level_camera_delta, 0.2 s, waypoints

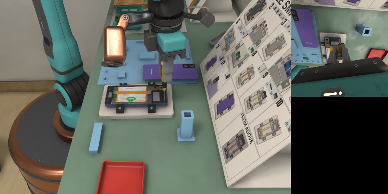R 33 387 521, 0 100 1, 27 0 -96, 15. Camera 1364, -2 66 75, 100 3 0

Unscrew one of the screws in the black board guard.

R499503502499423500485
